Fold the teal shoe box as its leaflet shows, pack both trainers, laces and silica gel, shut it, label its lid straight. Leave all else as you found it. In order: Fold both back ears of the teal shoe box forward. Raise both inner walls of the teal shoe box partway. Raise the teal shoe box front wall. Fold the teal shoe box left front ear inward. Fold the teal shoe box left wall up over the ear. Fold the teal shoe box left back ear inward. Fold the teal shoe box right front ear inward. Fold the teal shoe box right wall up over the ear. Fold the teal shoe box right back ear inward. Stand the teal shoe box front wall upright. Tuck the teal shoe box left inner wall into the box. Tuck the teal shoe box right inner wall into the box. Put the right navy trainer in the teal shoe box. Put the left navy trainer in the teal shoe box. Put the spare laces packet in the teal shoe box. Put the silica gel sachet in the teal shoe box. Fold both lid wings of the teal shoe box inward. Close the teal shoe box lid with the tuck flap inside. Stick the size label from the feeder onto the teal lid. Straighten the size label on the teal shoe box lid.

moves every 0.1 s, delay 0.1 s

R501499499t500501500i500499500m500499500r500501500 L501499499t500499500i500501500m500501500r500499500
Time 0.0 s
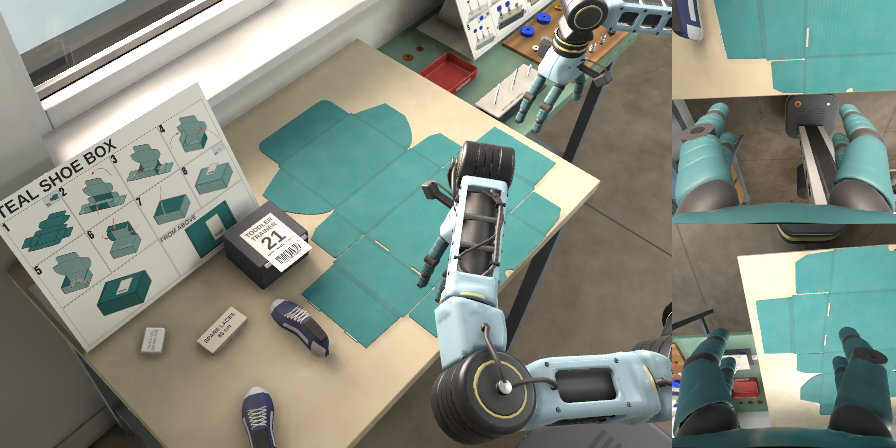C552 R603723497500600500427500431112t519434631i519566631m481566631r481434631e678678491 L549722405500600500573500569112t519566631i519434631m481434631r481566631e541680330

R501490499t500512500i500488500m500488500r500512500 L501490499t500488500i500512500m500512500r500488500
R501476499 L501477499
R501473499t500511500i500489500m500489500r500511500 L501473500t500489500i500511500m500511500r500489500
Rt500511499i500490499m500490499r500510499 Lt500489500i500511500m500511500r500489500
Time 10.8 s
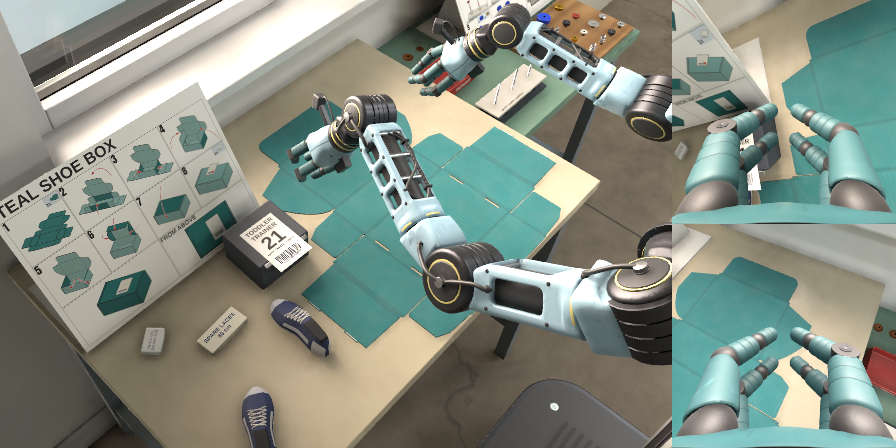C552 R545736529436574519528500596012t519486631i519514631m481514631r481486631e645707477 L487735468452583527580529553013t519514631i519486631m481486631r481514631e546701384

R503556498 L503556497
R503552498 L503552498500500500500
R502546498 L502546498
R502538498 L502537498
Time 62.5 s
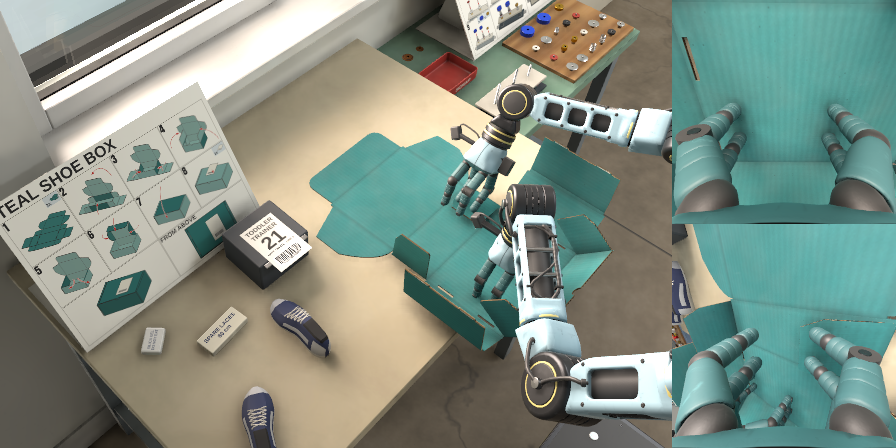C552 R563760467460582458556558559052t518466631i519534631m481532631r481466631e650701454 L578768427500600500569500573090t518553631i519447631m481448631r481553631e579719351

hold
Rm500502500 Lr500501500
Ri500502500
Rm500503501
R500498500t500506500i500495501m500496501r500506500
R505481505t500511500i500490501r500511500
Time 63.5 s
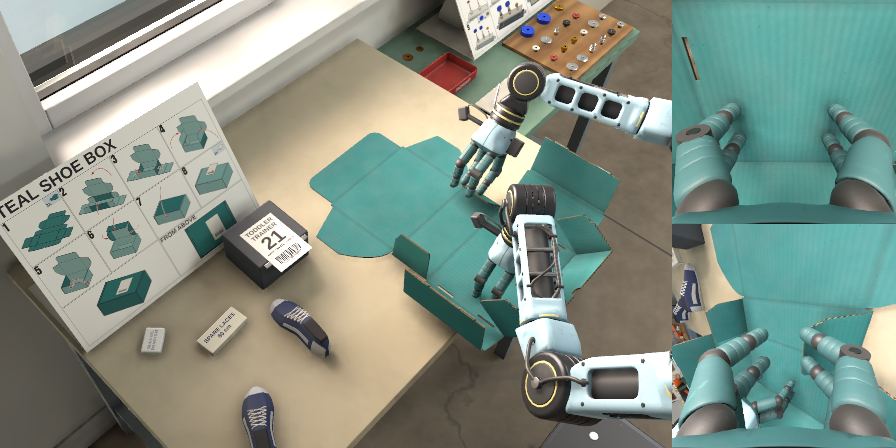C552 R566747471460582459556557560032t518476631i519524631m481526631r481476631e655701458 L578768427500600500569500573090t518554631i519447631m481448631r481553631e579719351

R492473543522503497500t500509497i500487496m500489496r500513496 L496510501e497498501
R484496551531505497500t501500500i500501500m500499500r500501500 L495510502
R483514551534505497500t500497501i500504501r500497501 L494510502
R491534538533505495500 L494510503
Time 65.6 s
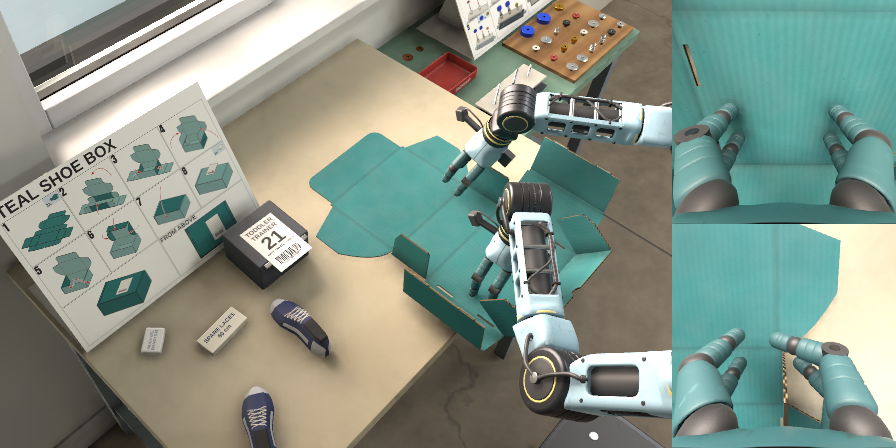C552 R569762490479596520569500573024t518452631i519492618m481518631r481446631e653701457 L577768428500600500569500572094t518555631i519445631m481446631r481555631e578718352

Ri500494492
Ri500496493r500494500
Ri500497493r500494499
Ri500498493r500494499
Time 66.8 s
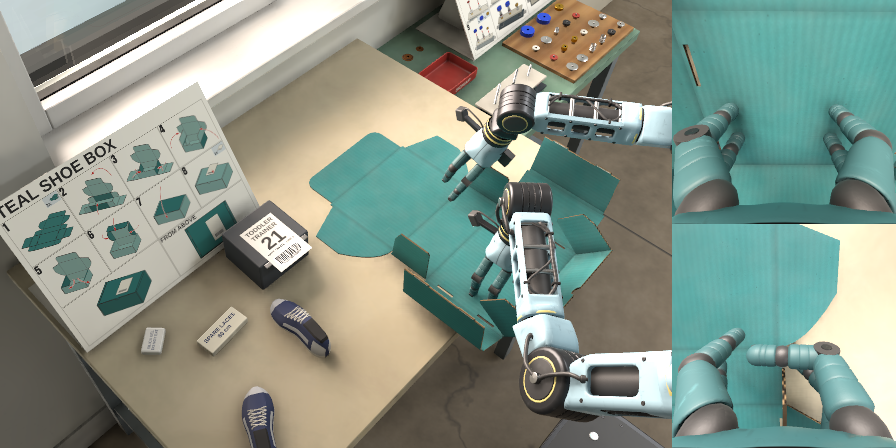C552 R569762491479596520569500573012t518452631i519480595m481518631r481425627e653700457 L577768428500600500569500572094t518555631i519445631m481446631r481555631e578718352

R502511497497500497500
R505519495494500494500
R507516492
R509504492
R510493491501500501500e523510510
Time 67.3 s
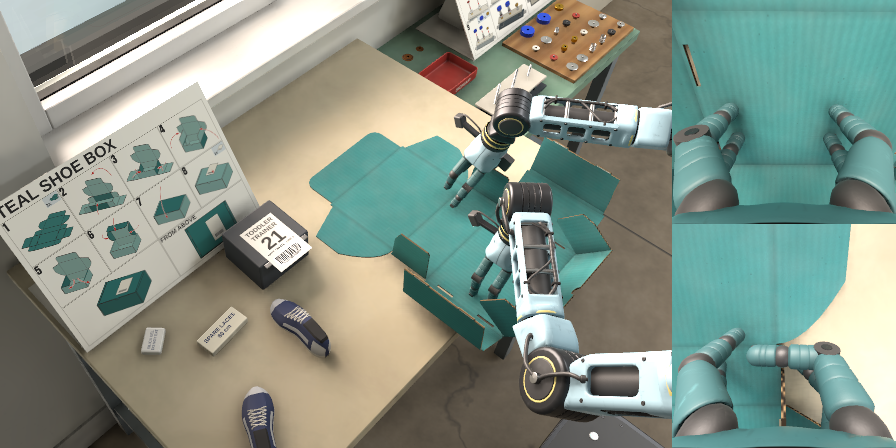C552 R571766489483597516569500573013t518452631i519480595m481518631r481425627e651700455 L577768428500600500569500572094t518555631i519445631m481446631r481555631e578718352

R510487490504500504500
R512484487506500506500
R514482482509500509500
R517483478511500511500
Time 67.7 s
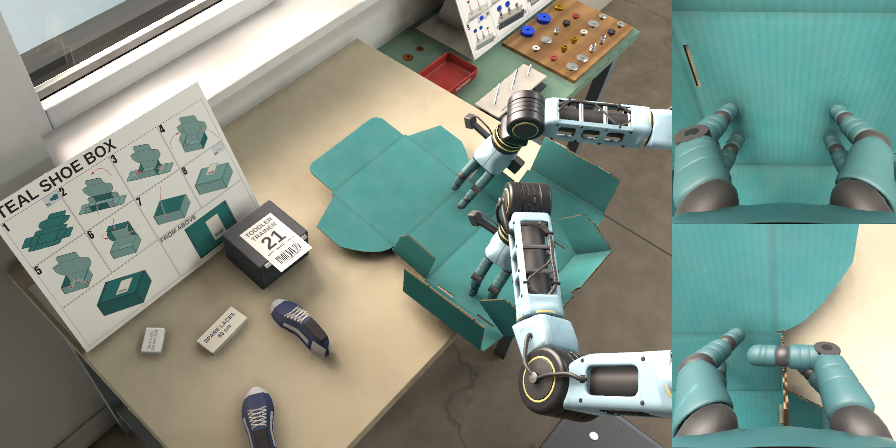C552 R574762486479596520569500573013t518452631i519480595m481518631r481425627e660704459 L577768428500600500569500572094t518555631i519445631m481446631r481555631e578718352

R520485474512500513500
R522490471513500513500i500499499
R522495470513500514500
R523501471513500514500
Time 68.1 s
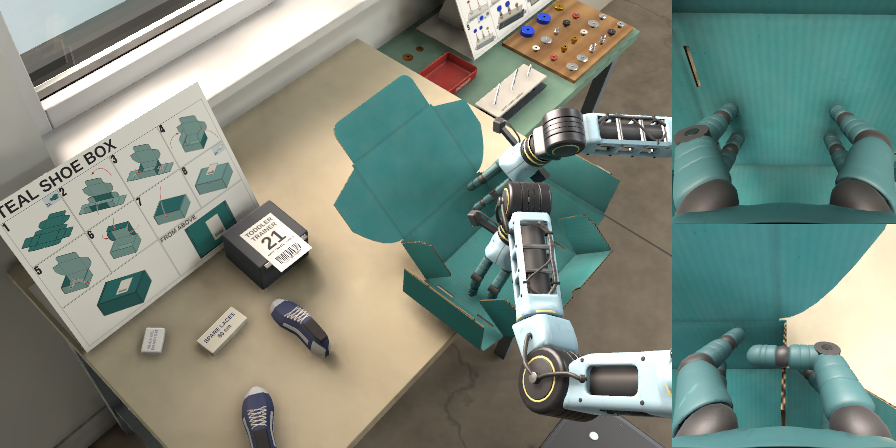C552 R581756478465588533569500573013t518452631i519480595m481518631r481425627e676710461 L577768429500600500569500572094t518555631i519444631m481446631r481555631e578718353

R524506472513500514500i500500501
R522511475512500512500i500501502
R519512479510500510500i500501503e531513483
R511510487506500506500i500502504e520510485
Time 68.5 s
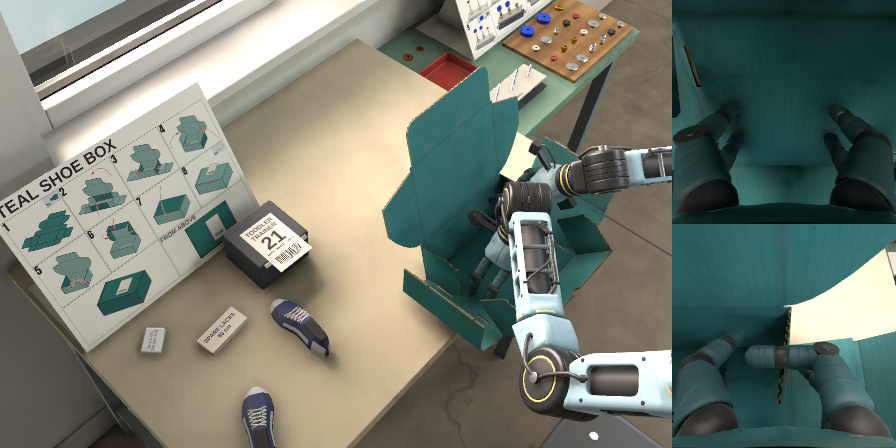C552 R589756469452575545569500573012t518451631i519479594m481518631r481425627e690715458 L577768429500600500569500572094t518555631i519444631m481446631r481555631e578718353

Ri500503504
hold
R499503501501500500500
R499503501i500501501
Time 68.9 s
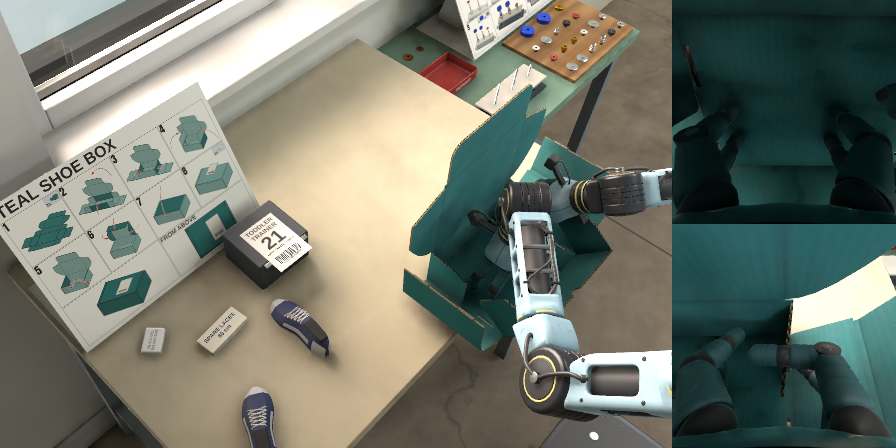C552 R592757465447570549569501573013t518452631i519481596m481518631r481425627e695717454 L577768429500600500569500572094t518555631i519444631m481446631r481555631e578718353

Ri500499500
Ri500498499
Ri500497498 L498508499t501491501i500509501m500508501r500493501
L498497499t501480500i500526501m500525501r500476501
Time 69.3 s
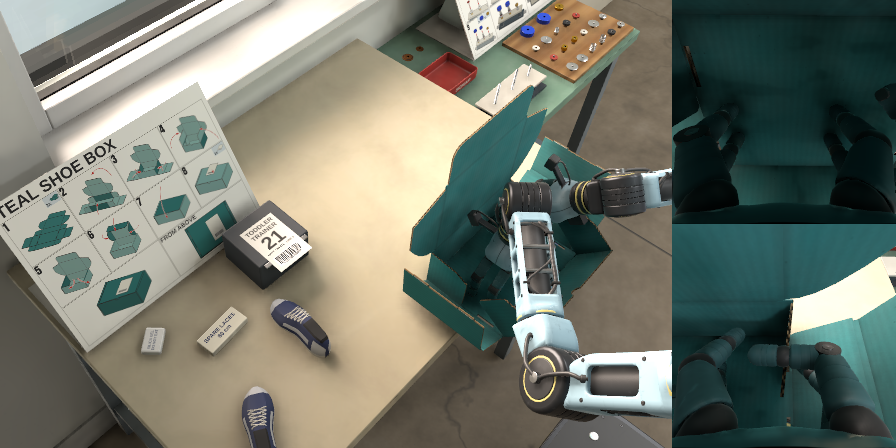C552 R592757465447569549569500573013t518452631i519481596m481518631r481425627e695717454 L577768429500600500569500572094t518555631i519444631m481446631r481555631e578718353

L500484498501499499500t501467498i500546496m500544496r500456497
Ri500501501 L511471493505497497500t500461493i500556486m500555486r500444487
Ri500503505 L525460486510494495500t500508500i500491499m500490499r500508499
Ri500506509 L536457480515492494500
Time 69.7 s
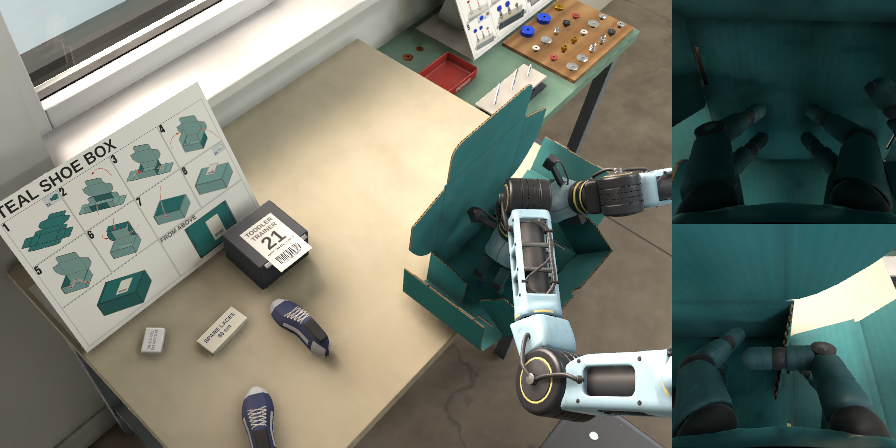C552 R592758466447569549569500573010t518452631i519478592m481518631r481425627e695717454 L578763428501600502568498573025t519524629i519483629m481483629r481519630e577719351

Ri500508511 L533464480514493494500
Ri500509511 L521478487509496496500
Ri500508510
Ri500504507
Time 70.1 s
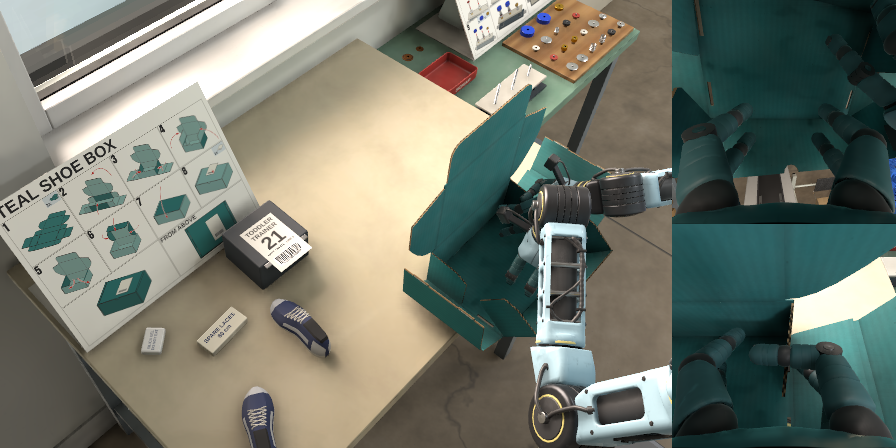C552 R592757465447569549569500573015t518452631i519483597m481518631r481425627e696717454 L589751422506598519562481577070t519544631i519458631m481458631r481542631e581723341

Ri500499503
R500500500i500495500
Ri500493497
Ri500493495
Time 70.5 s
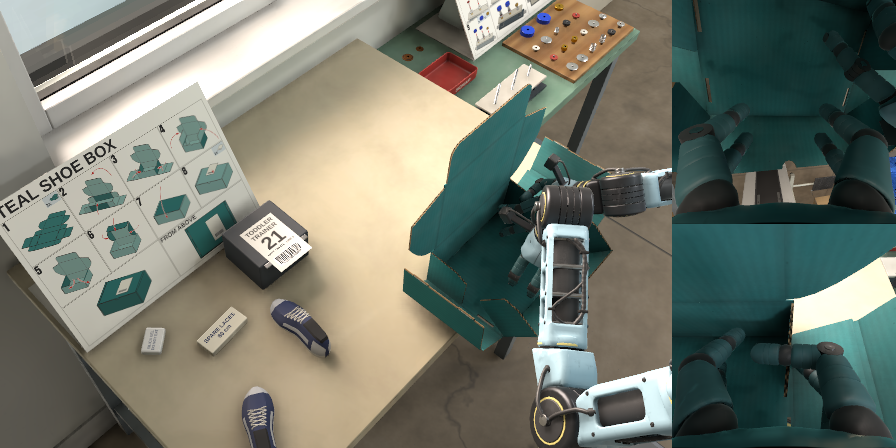C552 R592757465447569550569500573014t518452631i519482598m481518631r481425627e696717454 L589750422507598519561481577072t519544631i519456631m481456631r481544631e581723341

Ri500494492
Ri500498493
Ri500503497
Ri500507501
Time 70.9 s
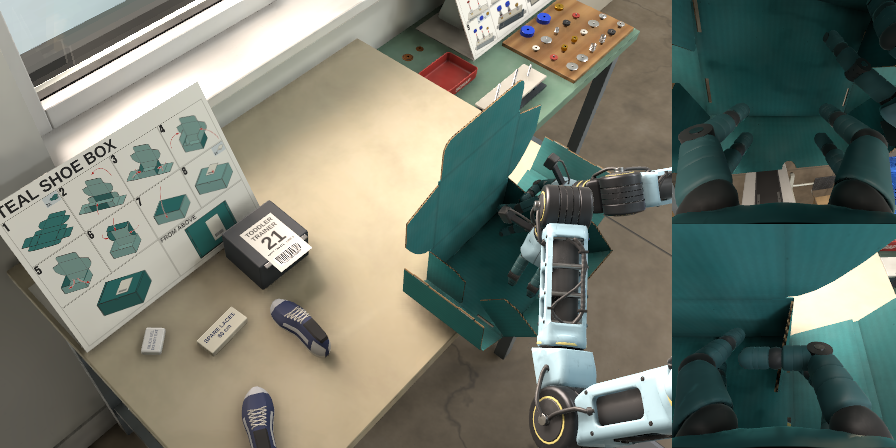C552 R592757465448569549569500573007t518452631i519475591m481518631r481425627e696717454 L589750423507598519561481577072t519544631i519456631m481456631r481544631e581723341

R500502501 L502498498501499500500
R500504502i500507507 L505495496502499499500
R500505502i500508513 L515486488506498497500
Ri500507512 L527476479510498495500
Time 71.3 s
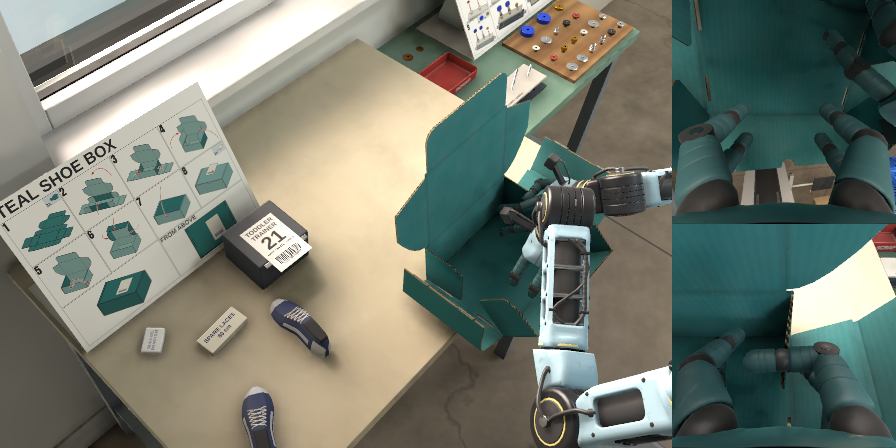C552 R592757465447569549569500573013t518452631i519480588m481518631r481425627e696717454 L590749422507598520561480577072t519544631i519456631m481456631r481544631e581724340

R500505502 L538477471510499492500
Ri500503509 L545485468506500490500
Ri500500506 L548502470503499489500e521507465
Ri500496502 L549518474502496489500e524505461
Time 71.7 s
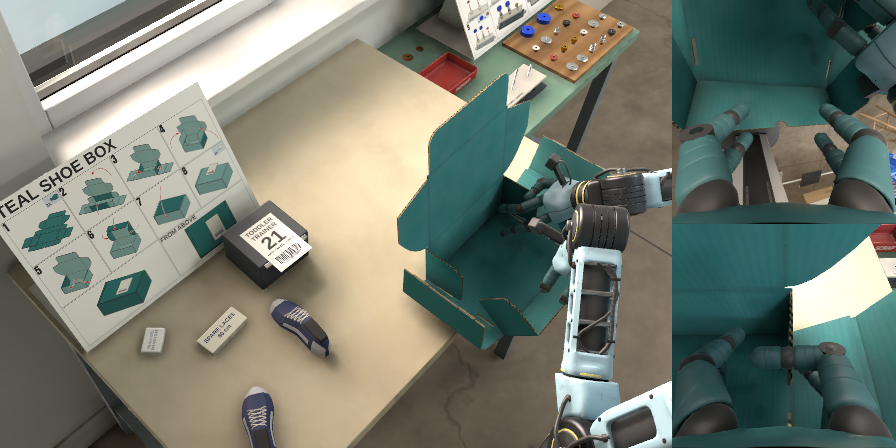C552 R592757465447569550569500573016t518452631i519484594m481518631r481425627e696717454 L602742413514594531557467575072t519544631i519456631m481456631r481544631e587727330

Ri500493499 L544535479504493489500e536503452
Ri500493499 L536546485507489489500e551499446
Ri500494500 L524555493511487491500e555492445
Ri500498503 L513560498514486494500e552487452
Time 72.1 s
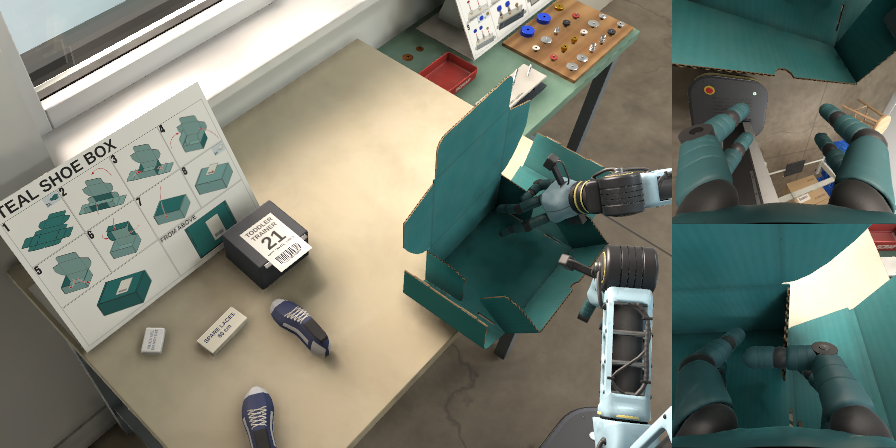C552 R592758466447569549569500573010t518452631i519477593m481518631r481425627e696717454 L617752406524590537546456577072t519544631i519456631m481455631r481544631e599728314

Ri500504507 L505548499512489497500e535488467
Ri500507506 L501527498e519492482
Ri500507502
Ri500507501 L500502500
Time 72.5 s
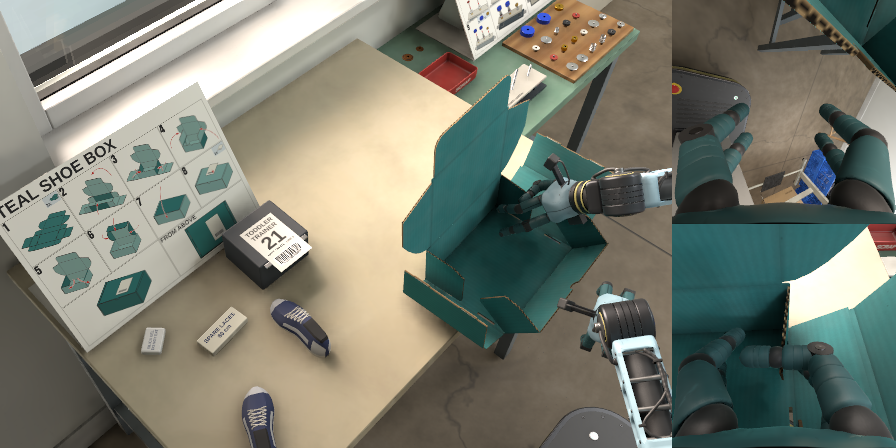C552 R592757466447569549569500573009t518452631i519477595m481518631r481425627e696717454 L621768406523582552533443576073t519545631i519456631m481455631r481544631e613725302

Ri500507500
Ri500507503
Ri500504506
Ri500500506
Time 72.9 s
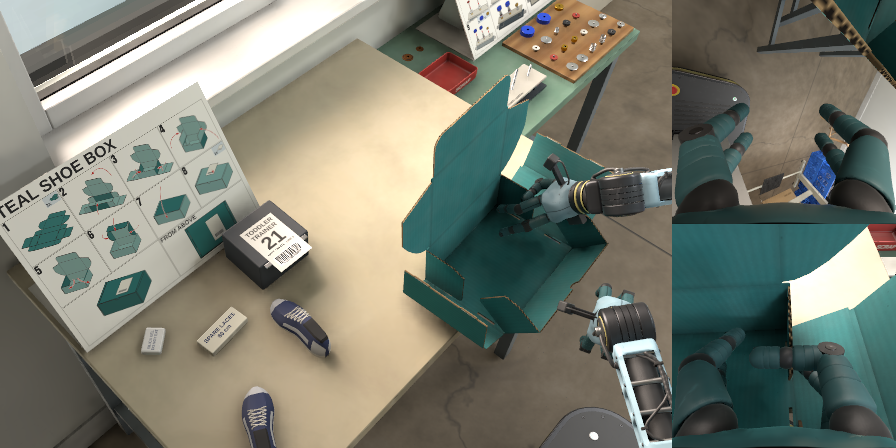C552 R592758466447569549569500573016t518452631i519484593m481518631r481425627e696717454 L621769406523582552533443575073t519545631i519456631m481455631r481544631e613724301

Ri500495501 L500500501
Ri500493499
Ri500493499
Ri500493499
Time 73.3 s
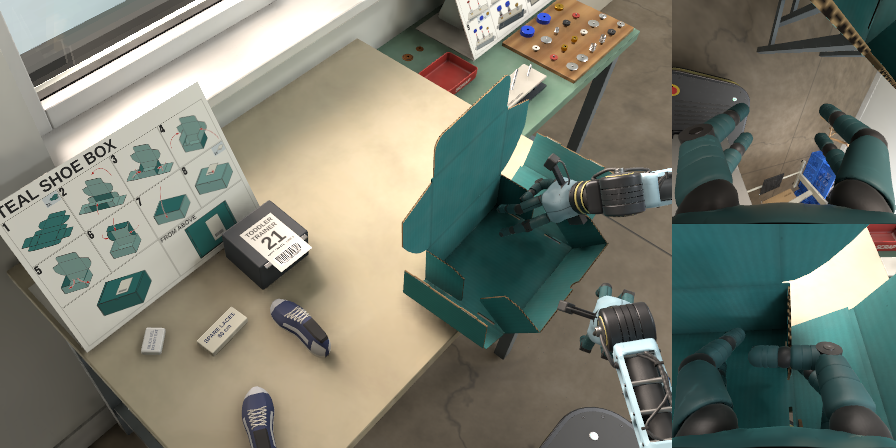C552 R592758466447569550569500573013t518452631i519480593m481518631r481425627e696717454 L621769407523582552533443575073t519545631i519456631m481455631r481544631e613724302

Ri500497503
Ri500502506
Ri500507508 L499499501
Ri500507504 L496496510500498500500
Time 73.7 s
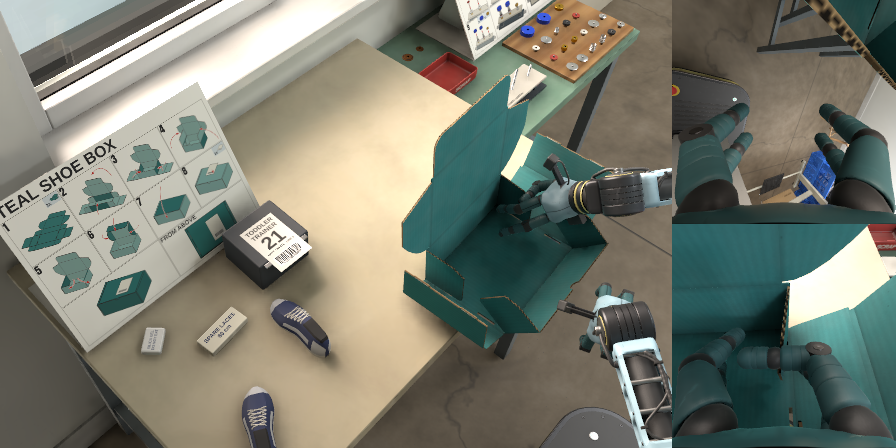C552 R592758466447569549569500573007t518451631i519474593m481518631r481425627e696717454 L621769407523582552533443575073t519545631i519456631m481455631r481544631e613724302

Ri500507501 L492492520500497500500
Ri500507501 L489489525500496500500
Ri500507501 L488488524
Ri500505504 L487487519500498500500
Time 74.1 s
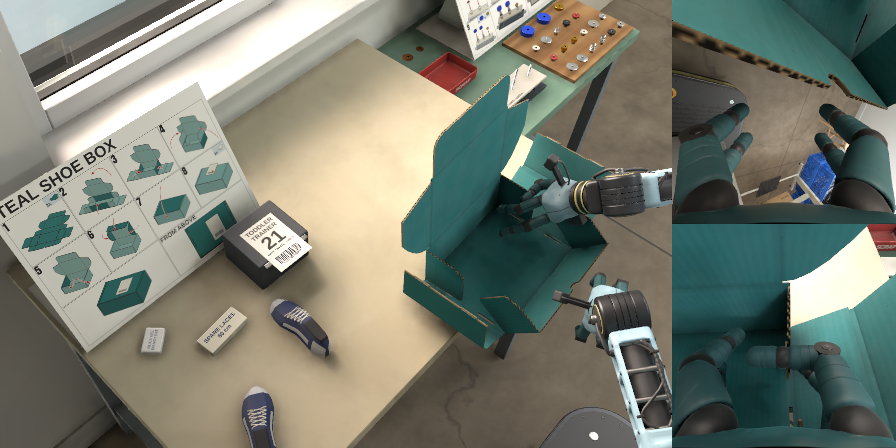C552 R592758466447569549569500573013t518452631i519481593m481518631r481425627e696717454 L618767412521582553531443576073t519545631i519456631m481455631r481544631e614726307

Ri500502507 L486485515
Ri500497503 L485486513e490504515
Ri500493499 L485488513e489504515
Ri500493499 L484491514
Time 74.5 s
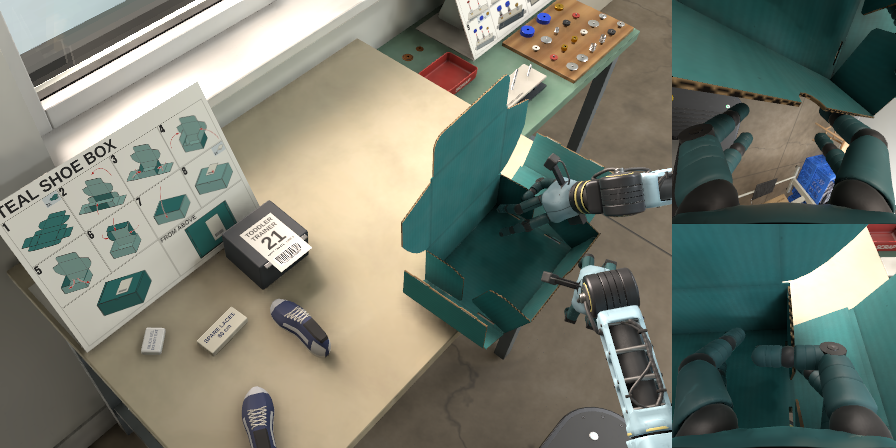C552 R592757466447569550569500573016t518452631i519484595m481518631r481425627e696717454 L613762418520582553529443577073t519544631i519456631m481455631r481544631e612728314

R499502501i500493499 L483492514
R495501504501500502500i500496501e498504494 L484494513
R490501509504500504500i500500505e496507490 L485497512
R483501515506500507500i500506508e494510486 L483499514
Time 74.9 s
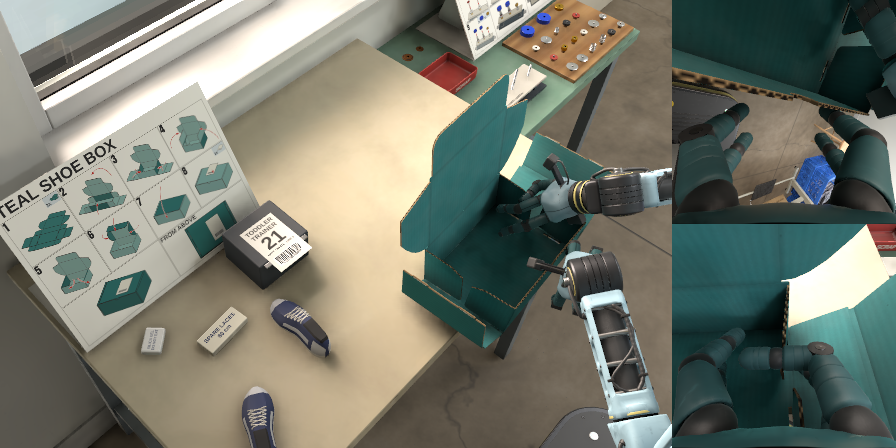C552 R591758466447569550569500573007t518452631i519475592m481518631r481425627e695718453 L608759423520582553529443577072t519544631i519456631m481455631r481544631e608730320

R478500519508500509500i500507506e491511483 L480499517
R475500522509500510500i500507503e488512482 L477499520
R474500522510500511500i500507501e486512478 L476500521
R474500522510500511500i500507500e484513475 L476500520t499501500
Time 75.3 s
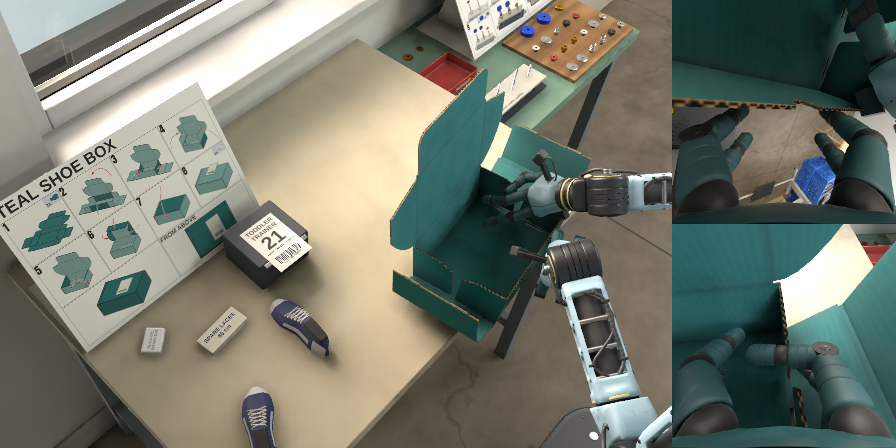C552 R584758473441560555569501573012t518452631i519480597m481518631r481425627e692721448 L601759429521582553529443577072t519544631i519456631m481455631r481544631e605730327

R476500521510500511500i500504499e482512472 L477499519
R480500518508500509500i500500498e483511474 L481499516
R485500514507500507500i500495499e485508479 L485499512
R491500507i500493499e491505486 L492499507
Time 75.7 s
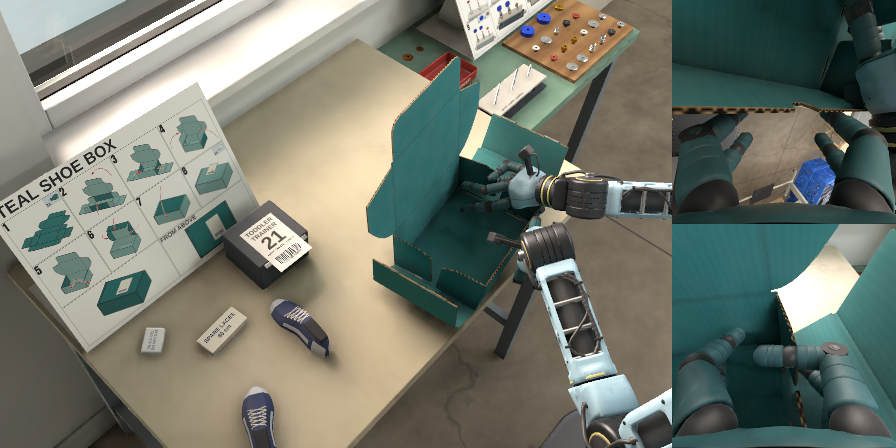C552 R575757481435545561569502573017t518451631i519485595m481518631r481425627e687725439 L592759436521582553529443577073t518545631i519456631m481455631r481544631e600729335

Ri500493499 Lt501500500
Ri500493499
Ri500495501
Ri500499505
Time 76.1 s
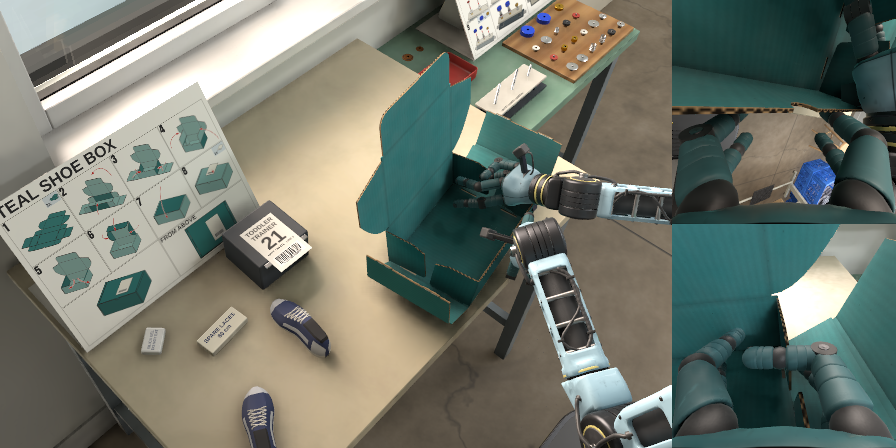C552 R573757482433542562568501573009t518451631i519477592m481518631r481425627e684726436 L591759438520582553529443577072t518544631i519456631m481455631r481544631e599729337

Ri500505508
Ri500507507
Ri500507502 Lt501501499
Ri500507501
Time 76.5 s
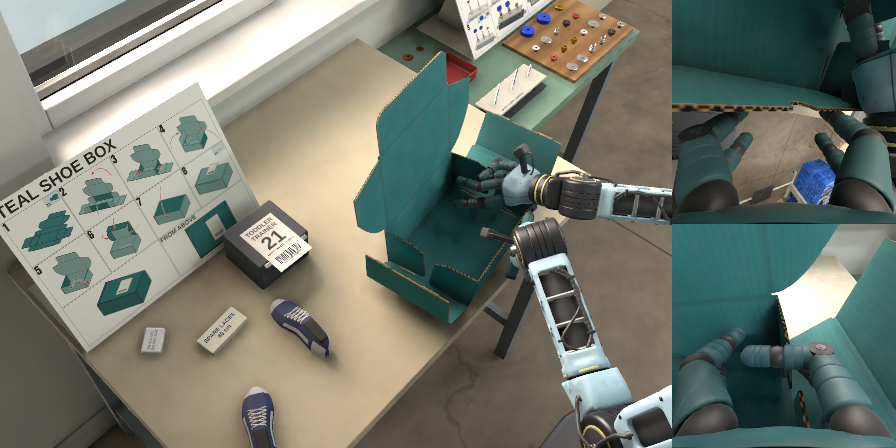C552 R573757482433542562568501573010t518451631i519478596m481518631r481425627e684726436 L590759438520582553529443577072t518544631i519456631m481455631r481544631e599729337

Ri500502499
R501501500i500499499 Lt500501500
hold
hold
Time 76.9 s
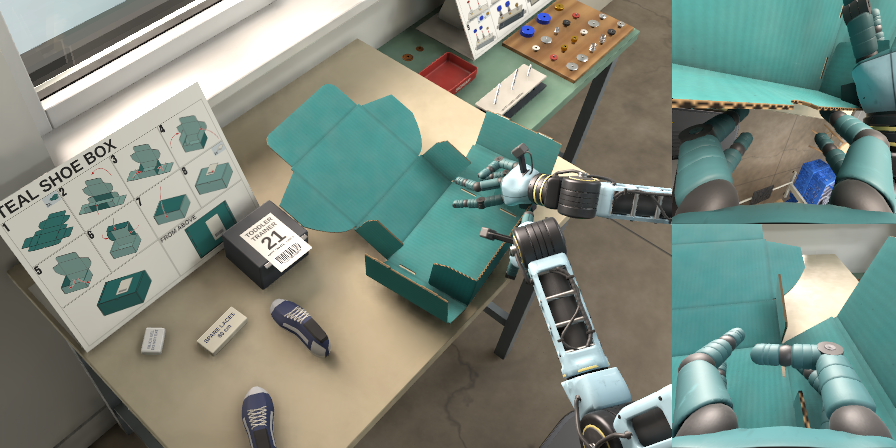C552 R573757482434543561568501573014t518451631i519482596m481518631r481425627e684726436 L590759438520582553529443577073t519545630i519456631m481455631r481544631e599729337

Ri500499499 L501496485501500500500
L501491471
L493486456501499499500
L483483451502499499500
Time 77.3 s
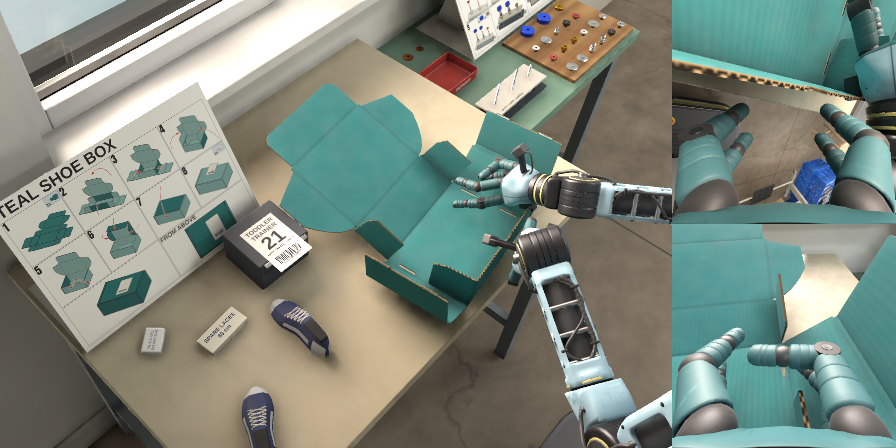C552 R573757482434543561568501573013t518451631i519481596m481518631r481425627e684726436 L590757432520582554529442576073t519545631i519456631m481455631r481544631e599730332

L474481449502499499500t500499500e492495456
L469479451502499499500e489493459
L465478454502498499500e488491463
L462477457503498499500
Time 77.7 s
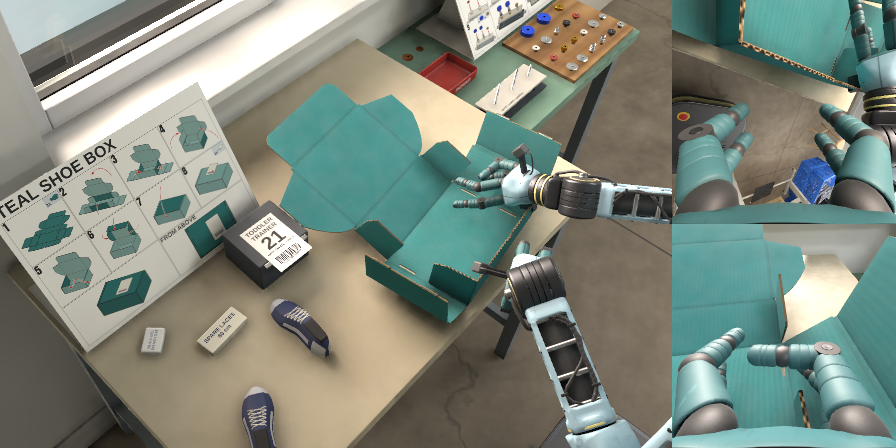C552 R573757482434543561568501573013t518451631i519480595m481518631r481425627e684726436 L581750415520580557527440575073t519545631i519456631m481455631r481544631e598728317

L458477461503497500500
L455477465504497500500
L451478469505496500500
L448480473507495500500
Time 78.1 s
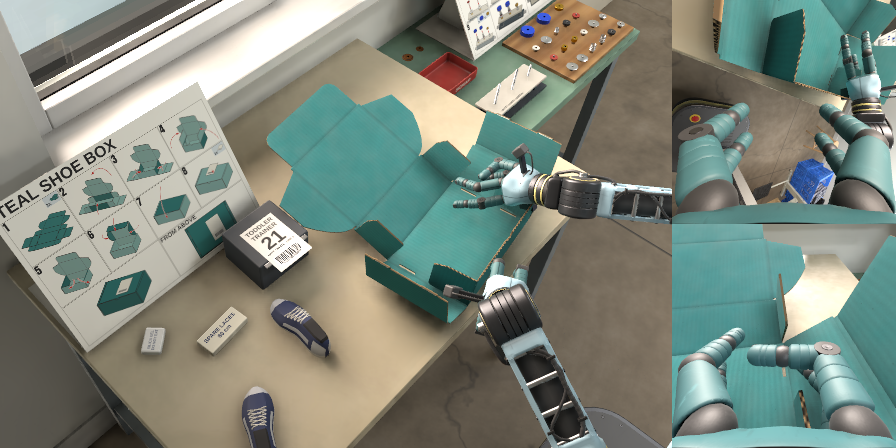C552 R573757482434543561568501573013t518451631i519480595m481518631r481425627e684726437 L567742401518577561524436573072t519544631i519456631m481455631r481544631e595725307

L445483477510494500500
L443487481512494500500
L441494485515494500500
L441502489518493502500
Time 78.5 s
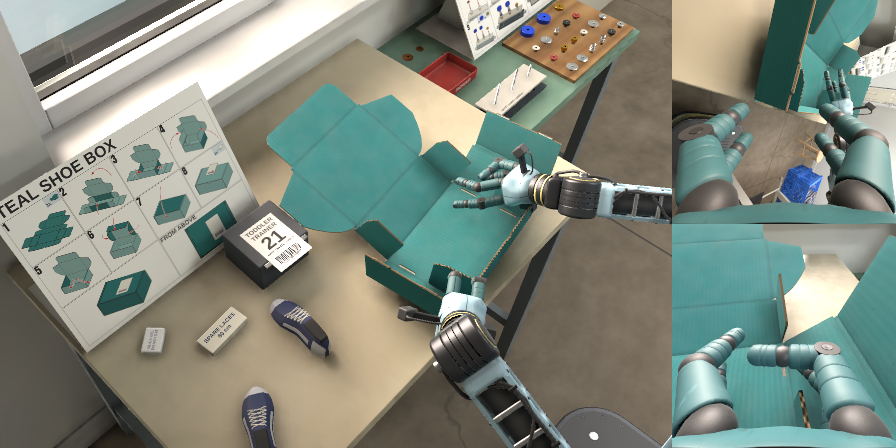C552 R573757482434543561568501573013t518451631i519480595m481518631r481425627e684726437 L547736393514569571519427566072t519544631i519456631m481455631r481544631e592723304

L444514495520492506500
L449525503520491511500
L457535514516491517500
L466539521511491521500
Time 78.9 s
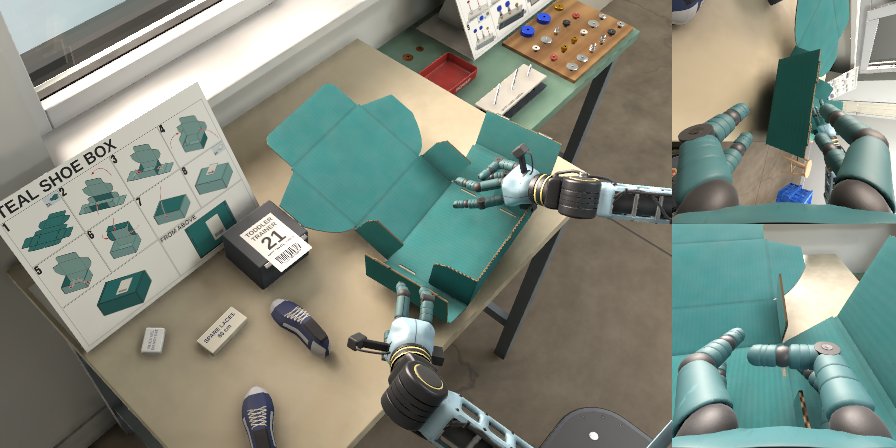C552 R573757482433543561568501573013t518451631i519480595m481518631r481425627e684726437 L527741392503550586520415549072t519544631i519456631m481455631r481544631e591724308

L480530517506492517500
L492516509
hold
hold
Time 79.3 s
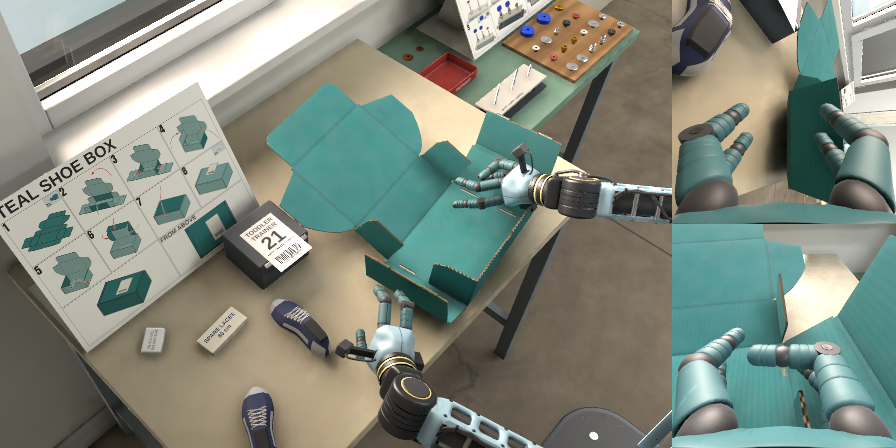C552 R573757482434543561568501573013t518451631i519480595m481518631r481425627e684726437 L519750397489543590531416544072t519544631i519456631m481455631r481544631e594727314

hold
hold
hold
L501499501
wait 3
R502497501497501496500 L499495498t500510500i500489500m500490500r500510500
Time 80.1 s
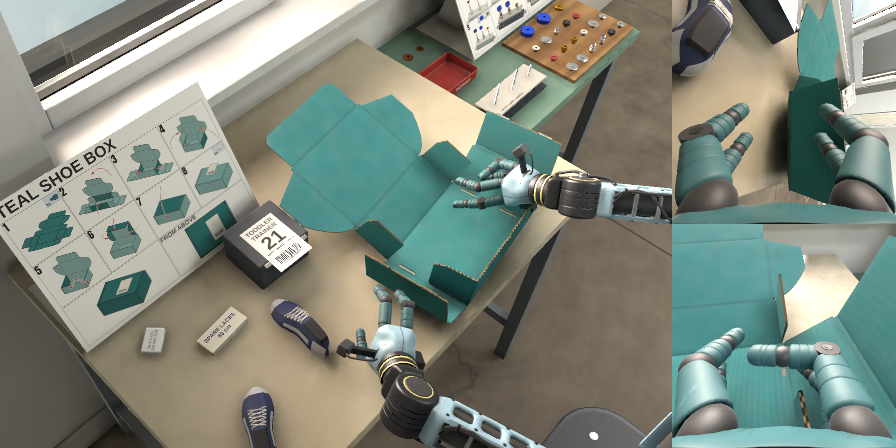C552 R573757482434543561568501573013t518451631i519480595m481518631r481425627e684726437 L519750397488543590531416544072t519544631i519456631m481455631r481544631e595727315

R503492500493501491500 L498491495
R502486500490500486500 L497487494
R501482498488500484500 L498485494
R499477500487500483500 L499484496
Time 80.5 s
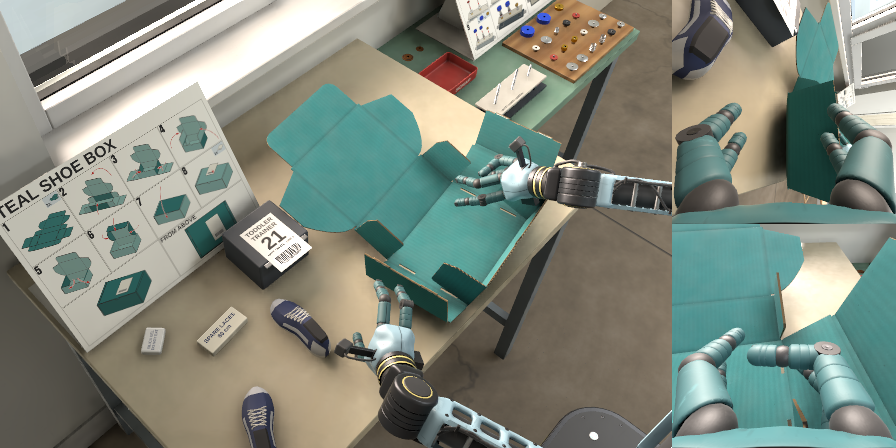C552 R573755482439553559569500572013t518451631i519480595m481518631r481425627e683725439 L518748396488543589531416545091t519553631i519447631m481447631r481553631e594727314

R497472504485500481500e468483522 L500484498501500499500
R492463514482500479500 L501484501r500501500
R489454522478500477500 L503485503
R488447526474500477500 L504485506500500501500
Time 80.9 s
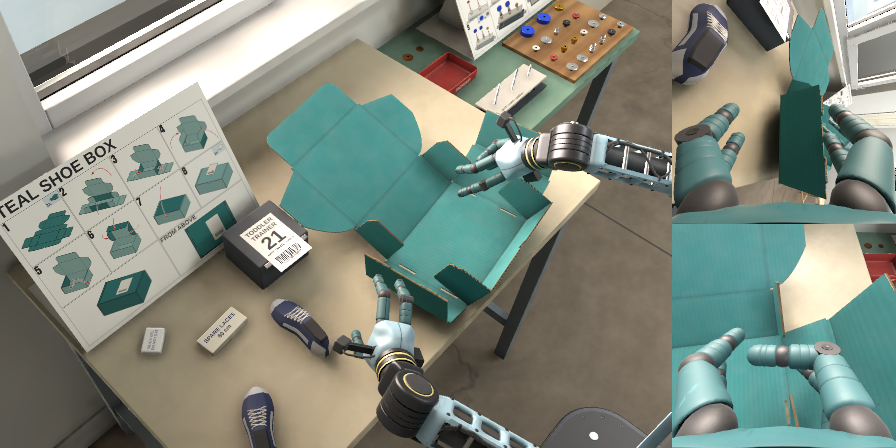C552 R572747484453574548569497572013t518451631i519480595m481518631r481425627e673720446 L518742395488543590531416544093t519554631i519445631m481446631r481554631e593726313

R490446523474499478500 L505487506
R494460514481499485500 L505490504
hold
hold
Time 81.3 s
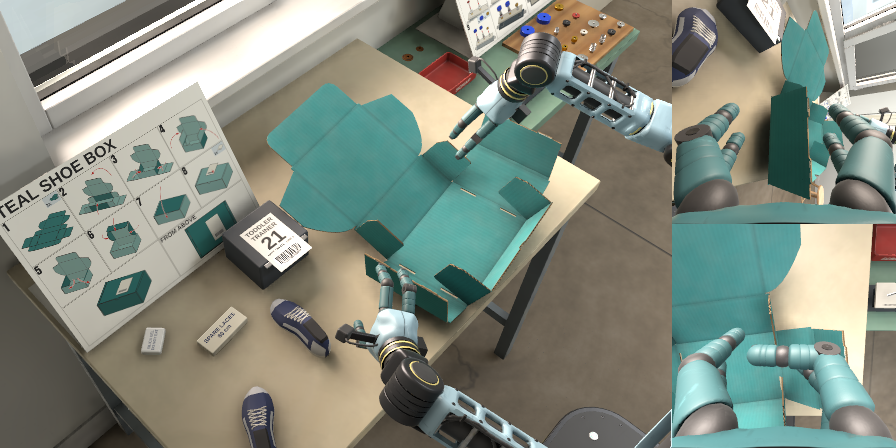C552 R569730492476594523568500574013t518451631i519480595m481518631r481425627e651702454 L519738397488543590531416544093t519554631i519445631m481446631r481555631e593726313

L502499500
hold
hold
hold
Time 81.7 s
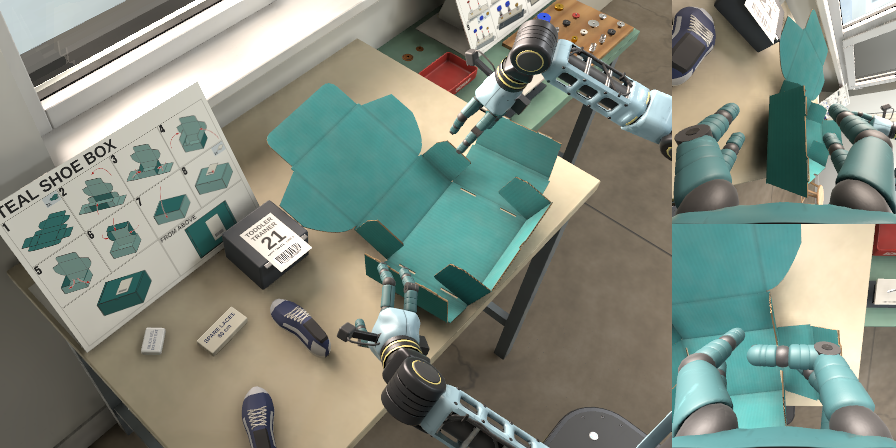C552 R569729492477595521568500574013t518451631i519480595m481518631r481425627e650700455 L519737397488543590531416544093t519554631i519445631m481446631r481555631e593726313

R502499500
R504498499
hold
hold
